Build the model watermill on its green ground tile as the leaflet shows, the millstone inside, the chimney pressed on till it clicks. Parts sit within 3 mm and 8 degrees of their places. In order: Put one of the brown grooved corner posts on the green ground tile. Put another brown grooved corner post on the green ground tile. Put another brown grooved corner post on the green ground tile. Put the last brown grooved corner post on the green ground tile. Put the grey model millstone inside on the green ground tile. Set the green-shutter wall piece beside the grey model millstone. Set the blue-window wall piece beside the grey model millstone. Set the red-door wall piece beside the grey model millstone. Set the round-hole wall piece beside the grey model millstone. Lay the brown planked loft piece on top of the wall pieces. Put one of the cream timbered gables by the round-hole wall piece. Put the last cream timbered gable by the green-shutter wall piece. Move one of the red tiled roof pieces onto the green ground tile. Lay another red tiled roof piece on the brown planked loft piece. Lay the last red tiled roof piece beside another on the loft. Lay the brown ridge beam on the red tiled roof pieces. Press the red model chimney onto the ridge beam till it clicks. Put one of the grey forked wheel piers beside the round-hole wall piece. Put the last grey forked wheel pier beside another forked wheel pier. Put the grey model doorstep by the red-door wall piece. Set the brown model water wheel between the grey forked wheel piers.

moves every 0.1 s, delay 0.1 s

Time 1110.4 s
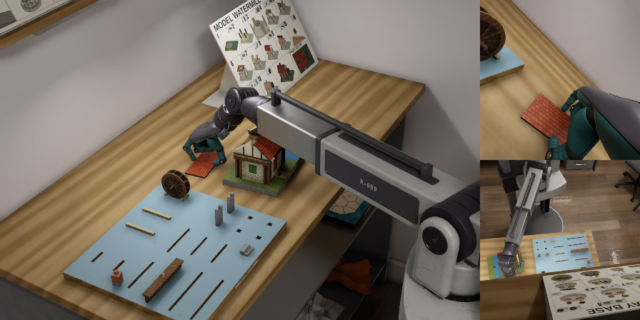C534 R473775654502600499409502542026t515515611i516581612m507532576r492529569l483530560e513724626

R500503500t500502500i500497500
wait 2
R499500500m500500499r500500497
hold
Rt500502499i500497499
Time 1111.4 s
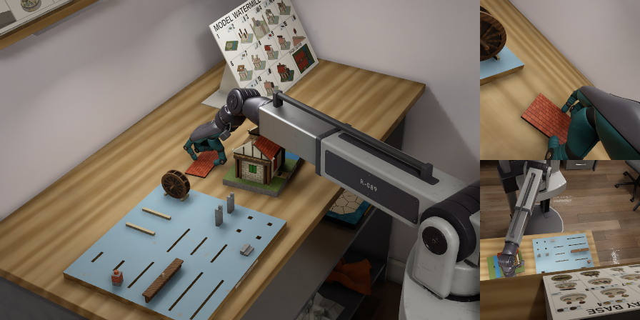C534 R473774654500600500409500541024t515516610i515578611m507532573r492529566l483531559e514724625

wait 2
Rt500501500i500499500r500500499l501500500
R500501500t500500501i500500501r500499500l500500499
R500503500t500499502i500501502r499500500l500500501
R500505500t500498503i500502503r500501500l500500501
Rr500501500
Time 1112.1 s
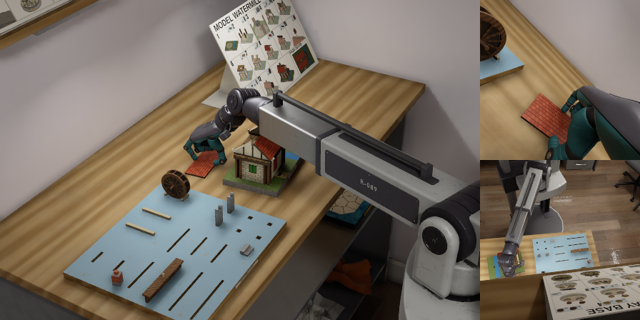C534 R473774654500600500409500541025t515515611i515578611m507532573r492529566l483531558e514724625

hold
hold
R499504500i500502502
R499502500t500499502i500504504
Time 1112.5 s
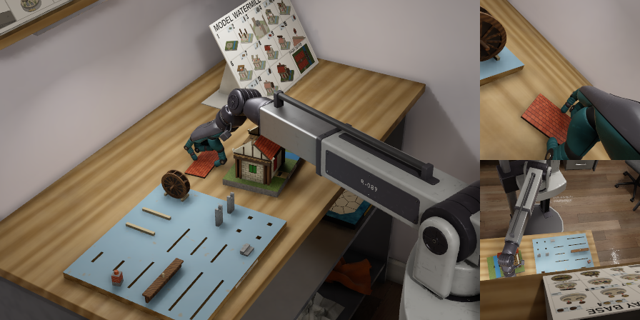C534 R473774654499600501409499542027t515513613i515578612m507532573r492530567l483531559e514724625

R499501500i500505505
R500500500
R499500500i500506503
R499501501
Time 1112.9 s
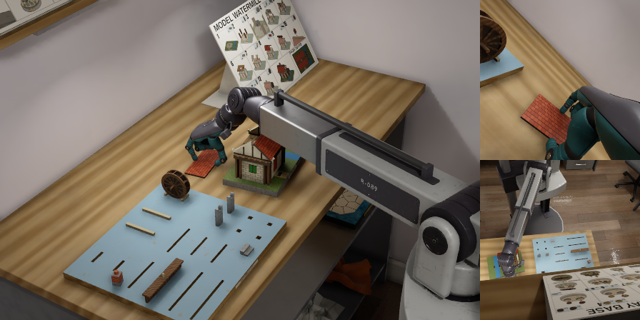C534 R473773654499600501409499542028t515512615i515579617m507532573r492530567l483531559e514723625

Ri500506501
Ri500503500
Ri500500499
Rt500499500i500498498m500500502r500500501l500500502
Rt500498500i500499498m500502508r500500505l500501504
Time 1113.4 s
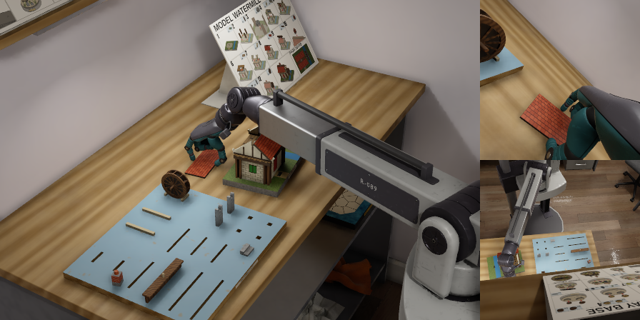C534 R473774654500600500409500541031t515513615i515585617m507532573r492530567l483531559e514723626

Rm500502509r500500505l500500508
Rt500498500r499500505l500500505
R499500500i500502500m499502505r499500504l500500503
R498500500499500499500t500498500m499502505r499501503l500501502
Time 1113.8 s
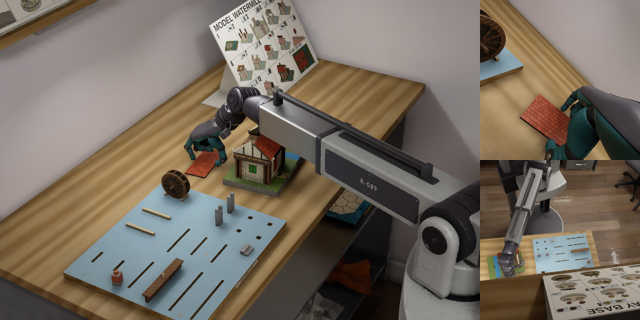C534 R473773654500600500409500541033t516511615i515584616m507534581r492530573l482531565e514723626

R498501500r500501503l500501502
Rm500501503r500501503l500501502
R499501500l500501502
R499501500t499500500l500500504
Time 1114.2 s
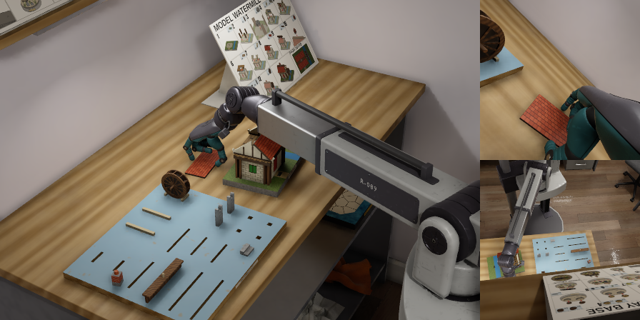C534 R473774654501600499409501541036t516509615i515586616m506536586r491531577l482532567e513723626

R499502500
R500502500l500500501
Rl500500501
R499500500i500501500
Rt500499500
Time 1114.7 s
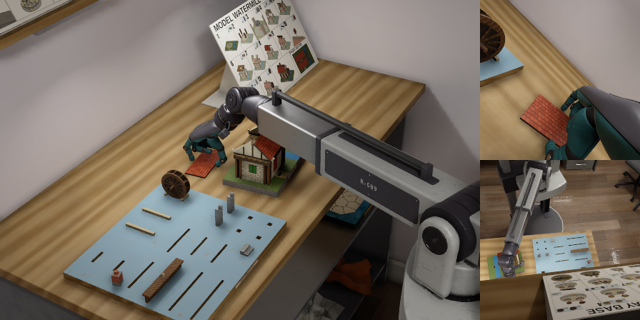C534 R473774654501600499409501541036t515509615i515586616m506536586r491531578l482532570e513723626

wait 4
R500501500
R500502500
R500503500
Ri500499500
hold
hold
Ri499499500
Ri499498500
hold
hold
R500504500500500501500
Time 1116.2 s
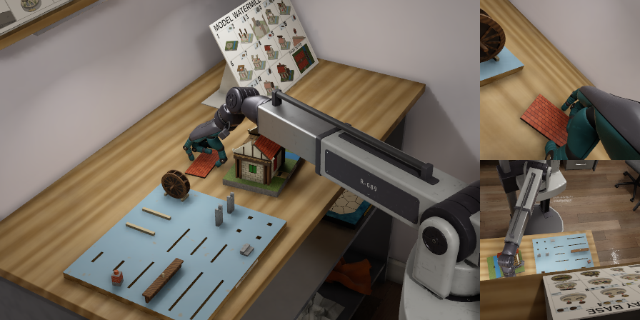C534 R473774654501600500409501541037t515509615i515587616m506536586r491531578l482532570e513723626

R500505500t499500500
R499506500501500502500
R499507500i501499500
Ri501500500
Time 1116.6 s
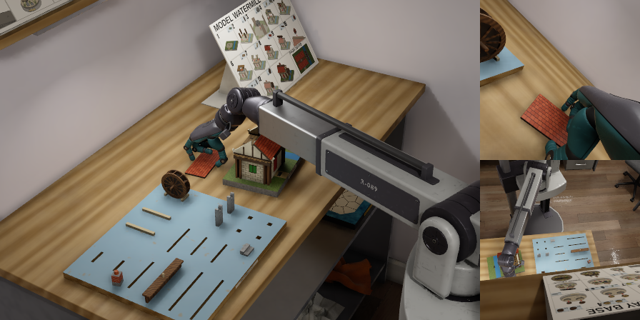C534 R473774654499600500409499541036t515509614i514586616m506536586r491531578l482532570e514724626

Rt500501498i501499498
Rt501505494i501496493
Rt500504500i500496500l501500500
Rt501509499i501490499m500499496r500499496l501500497
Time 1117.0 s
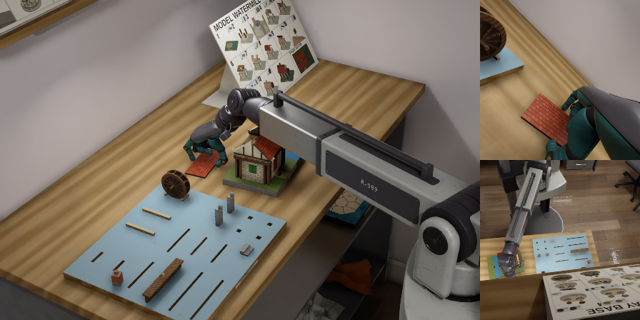C534 R473775654499600500409499542035t515511612i515585613m506536586r491531578l482532570e514724626

Rt500508499i501491499m500498496l502499496
Rt500505498i500494498m500498496r500499496
Ri500495498m500498496r500499496l501499496
Rm500499496r500499496
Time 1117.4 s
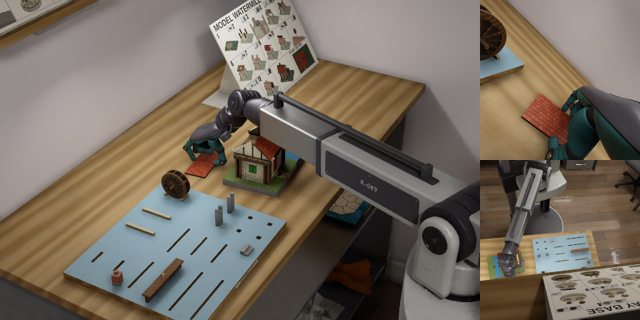C534 R473775654498600501409498541028t515515610i515581612m506534583r491530575l483531566e514725625

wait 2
Ri501496500r500500498l501501500
hold
R500501500
hold
R499501500
R499500500
hold
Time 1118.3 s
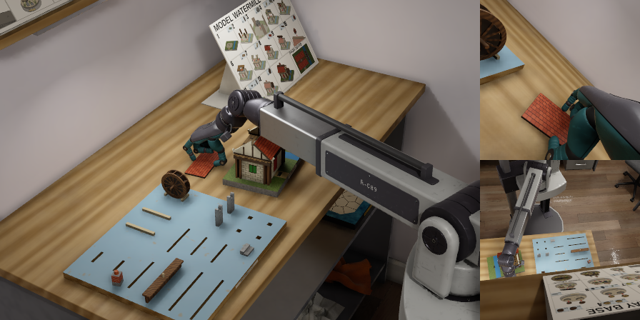C534 R473775654498600501409498541028t515515609i515582611m506534579r492529571l483531563e514725625

R500500500
R499499500
R499498500i500496499
R499498500t500504499i500496499m500500498r500500498
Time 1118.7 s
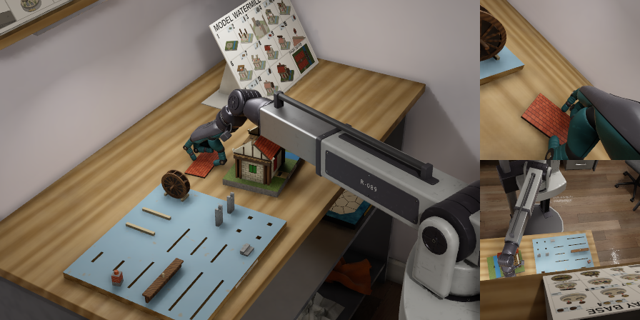C534 R473775654498600501409498541026t515516610i516580611m506534579r492529571l483531563e514724625

R499498500t500504499i500496499m500500497r500500497l501500499
R499497500t501505499i501495499m501499497r500500496l501500498
R500497500t501506499i501494499m501499497l501500498
R500498500i501493498m500499496r500499496l501500498
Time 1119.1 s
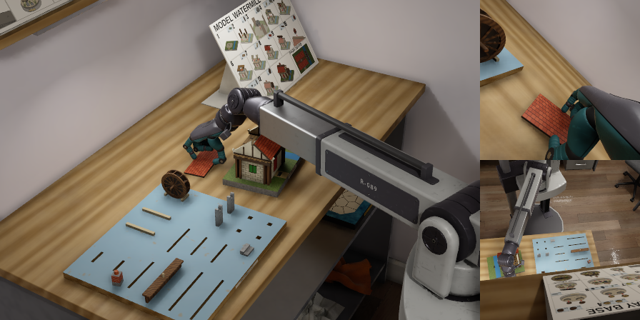C534 R472774654499600501409498541025t515516609i515579611m506533576r492529570l483531562e514724625

Rt500507498i501492498r500500496l500500498
Rm500500497r500500496l500500498
Rm500500497
Rr500500497l501500499
hold
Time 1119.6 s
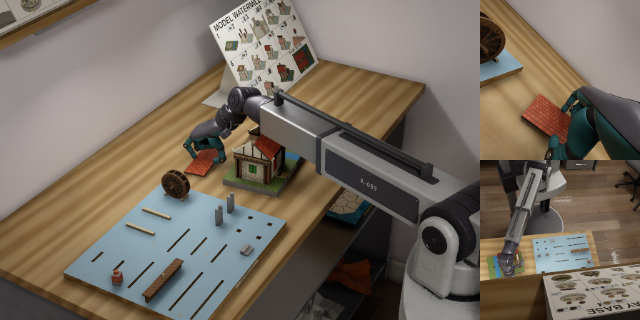C534 R473773654499600500409498541024t516516609i516579611m507533571r492529565l483531558e514723626

hold
R499494500499500499500
R500487500498500497500
R501479499497501494500
R503474499496501491500
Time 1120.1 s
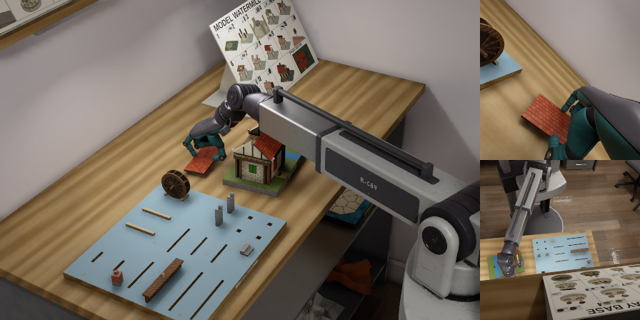C534 R473771654500600500409500541024t516516609i516579611m507532570r493529564l483531557e514720626

R504473498495500489500
R506475498495500489500
R507478497495500489500
R508479497495500488500
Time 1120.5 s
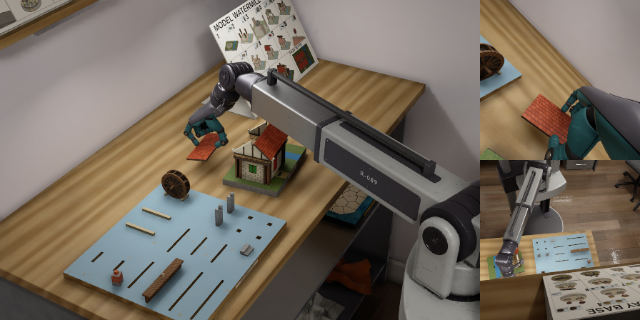C534 R475760653514599493410516541024t516516609i516579611m507532570r493529564l483531557e509708628

R508481497494500488500
R508481497494500488500
R508481497495500488500
R510481496495500488500
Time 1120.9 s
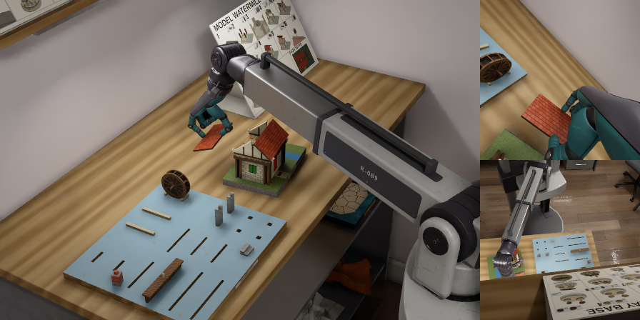C534 R480752651530594485414533540024t516516609i516579611m507532570r493529564l483531557e505699631

R513483494494500488500
R516484492495500488500
R522488490495499489500
R527491488495499490500
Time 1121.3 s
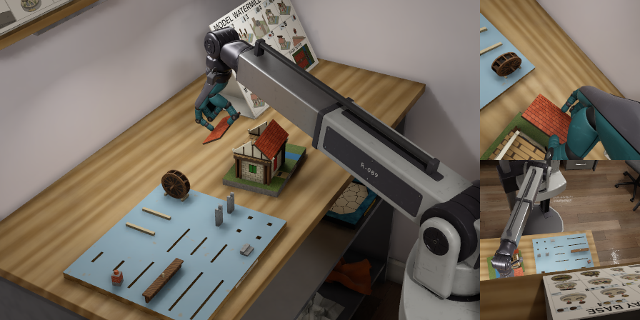C534 R485745649543588479420548537024t516516609i516579611m507532570r493529564l483531557e501691633

R527495488496499492500
R524498489497499494500
R517500492
R511501495499500498500
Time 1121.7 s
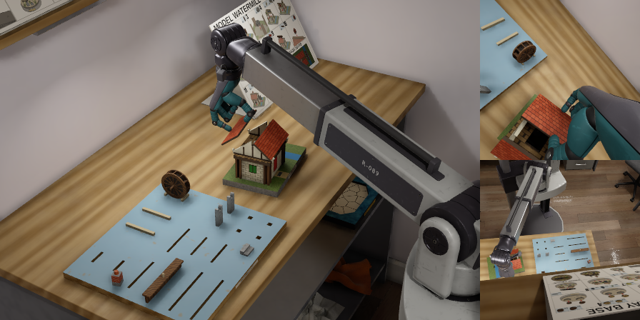C534 R497741644555580475427560533024t516516609i516579611m507532570r493529564l483531557e506690631

R505501497t499507499
R502501499
R501500500
R500500500
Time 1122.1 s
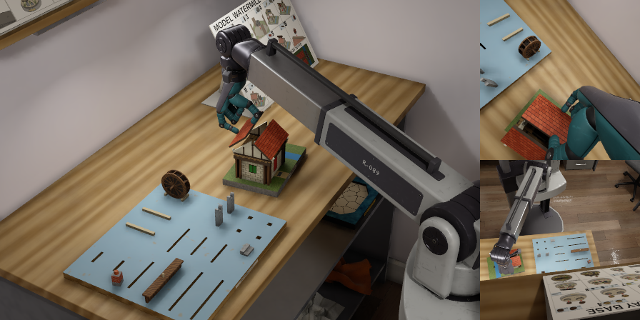C534 R501742642556579474428562532024t515516609i516579611m507532570r493529564l483531557e508690630

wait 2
R500501499
R502502499499501501500
R503502499498502502500
R503502499
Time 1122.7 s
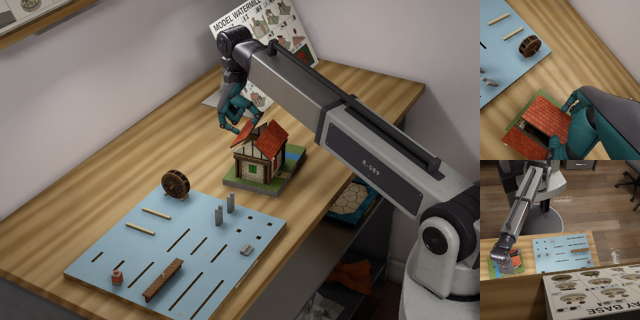C534 R501742642555579473428561532024t515516609i516579611m507532570r493529564l483531557e509691630

R502503499499501501500
R502504499
R501503499
R501502499
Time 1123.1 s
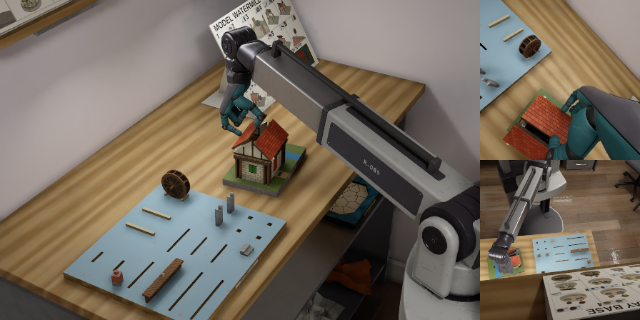C534 R503743641553579471427561533024t515516609i516579611m507532570r493529564l483531557e511692630

R501502499
R501502499
R500502499
R500502499
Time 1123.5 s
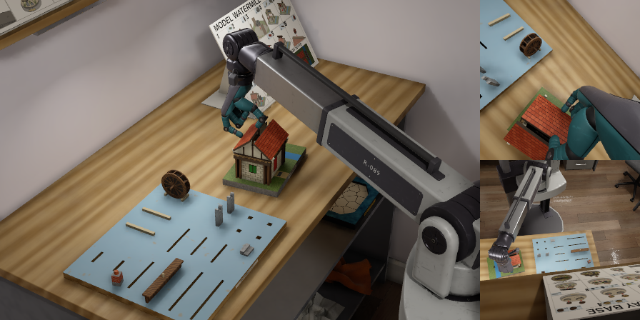C534 R503744641553579471427561533024t515516609i516579611m507532570r493529564l483531557e512692630

hold
R501501500
R501501500
R501502499
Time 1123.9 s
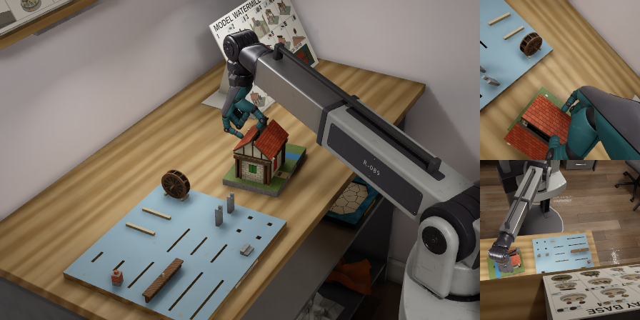C534 R504745641553579471427561533024t515516609i516579611m507532570r493529564l483531557e512693630

R499500500
hold
hold
hold
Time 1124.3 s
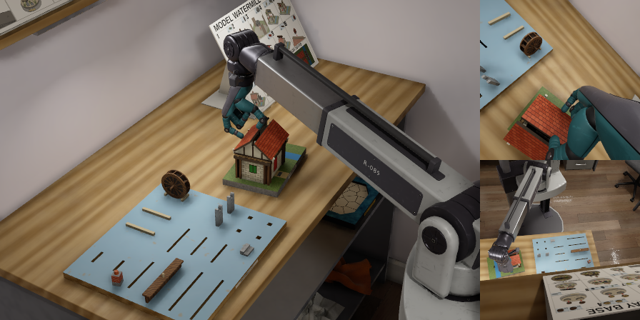C534 R504745641553579471427561533024t515516609i516579611m507532570r493529564l483531557e512693630

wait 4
R498501500
hold
hold
R499500500
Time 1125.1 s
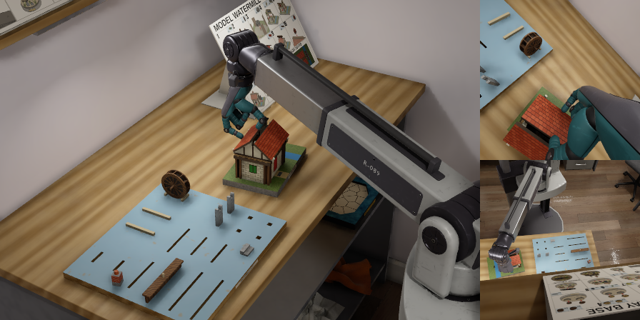C534 R503745641553579471427561533024t515516609i516579611m507532570r493529564l483531557e512693630

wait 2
Rt501505499i501495499
R499500500t500501500i500499500r500500499
Rt500499501i500500501r500501500
Rt500499502i500501502r499500500
Ri500502502r499500500
Rt500498503i500502503r500500499
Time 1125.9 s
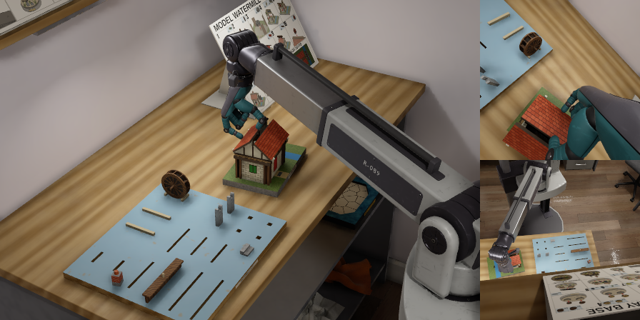C534 R503745641553579471427561533025t515515610i516579612m507532570r493529565l483531557e512693630

Ri500502503r500500499
R499500500
R499500500i500503502
R499500500
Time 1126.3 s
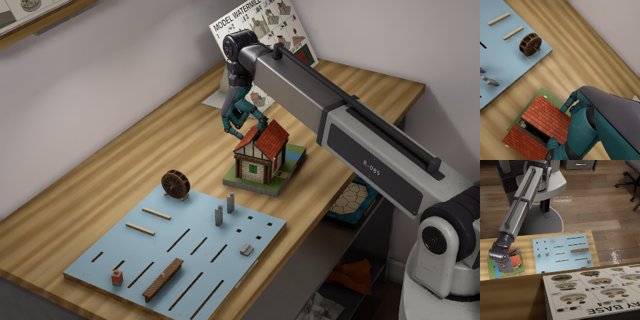C534 R503745641553580471427560533027t515513613i516579615m507532570r493529565l483531557e512693630

R499500500
Ri500503500
hold
Ri499502500
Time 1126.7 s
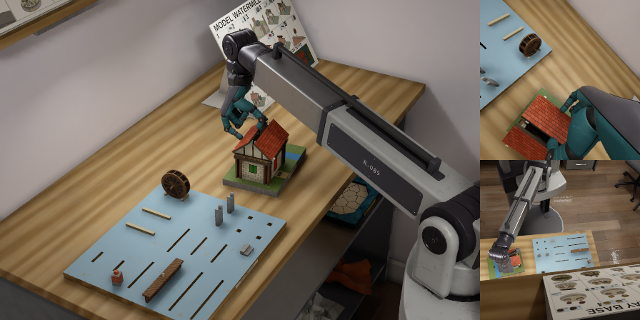C534 R503744641553580471427560533028t515513613i516581616m507532570r493529565l483531557e512693630

hold
R499500500
R498500501i500501500
R497499501
R495495502i500499499
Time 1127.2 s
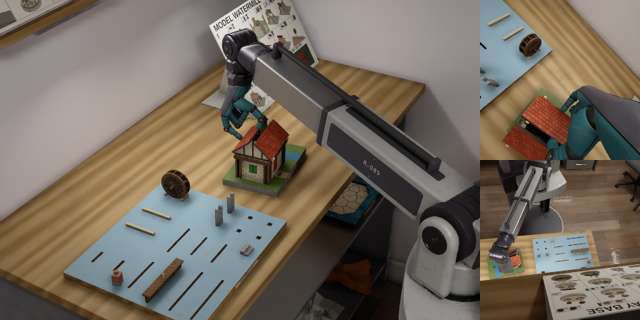C534 R503744641553580471427560533029t515513613i515582615m507532570r493529565l483531557e511693630

R494490502t500499501i500500499m500501506r500500503l500500505
R493487502t500498500i500501499m500502509r499500503
R494488502t500497500i500503499m500502509r499501509l499501510
R496491501m500503509l500501506
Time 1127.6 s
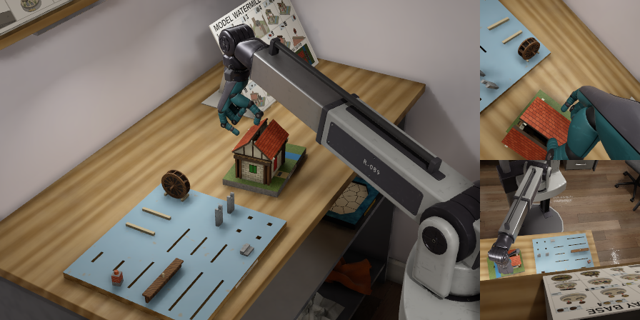C534 R501741642553579471427561533030t515513614i515582614m507533575r492529567l483531560e509690631

R498495501m500502507r499502505
R499497500i500501500m500502506r500501503l500501502
R499498500r500501503l500501502
Rl500501502
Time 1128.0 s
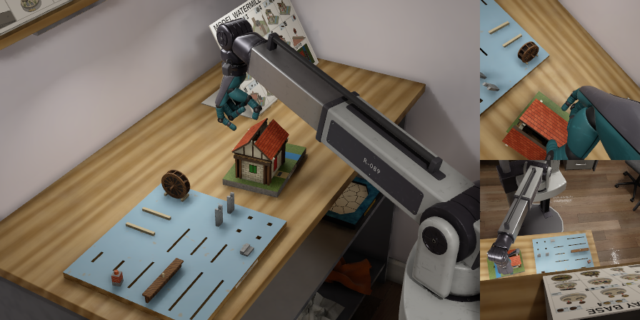C534 R500738642553579471427561533035t515510613i515585614m507536585r491531575l482532566e509687632

Rr500501502l500500504
R499500500r500500501
Rl500500502
R499498500l500500501
R499490500
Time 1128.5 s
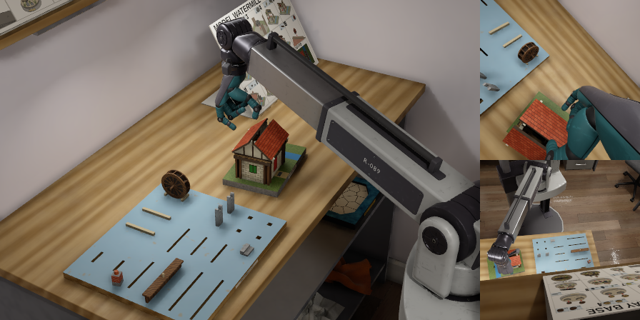C534 R500738642553579471427561533035t515510613i515585614m507537586r492531578l482532570e508687632

R499484500
R499482500
R500485500
R500492500
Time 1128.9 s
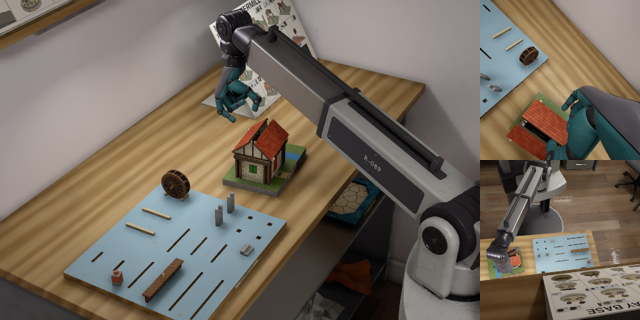C534 R499732642553580471427560533035t515510613i515585614m507537586r492531578l482532570e508682632

hold
hold
hold
B495502500
B483506500
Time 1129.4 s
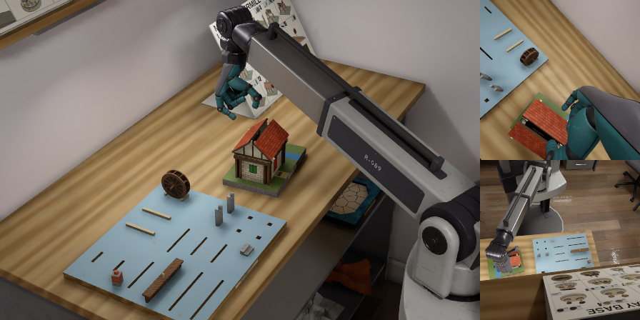C534 R500730642553579471427561533035t515510613i515585614m507537586r492531578l482532570e508680632

B469510500
B457514500
B448517500
B446518501
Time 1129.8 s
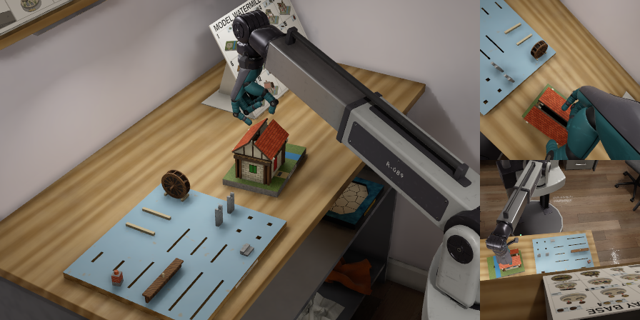C534 R512731635554579471428561532035t515510613i515585614m507537586r492531578l482532570e519680625

B448518501
B455515500
B465512500
B480507500
